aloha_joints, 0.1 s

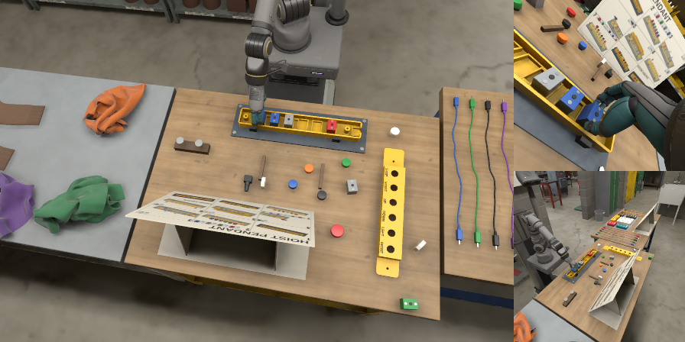R joints -31 -4 -41 124 7 22 -13, 463 -44 51, -1 1 -100, 100 -4 -1, 30, tips 13 17 104, 20 60 105, 6 60 105. Torso joints 388. Base. Camera 1036 112 1035, -37 -13 -92, -17 98 -7
[-0.550, -0.069, -0.715, 2.173, 0.121, 0.391, -0.225, 0.38, 0.013, 0.017, 0.104, 0.020, 0.060, 0.105, 0.006, 0.060, 0.105, 0.388, 0.000, 0.000, 0.000]

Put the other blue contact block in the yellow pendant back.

[-0.546, -0.077, -0.703, 2.168, 0.092, 0.405, -0.197, 0.19, 0.016, 0.041, 0.097, 0.019, 0.048, 0.102, 0.005, 0.049, 0.102, 0.388, 0.000, 0.000, 0.000]
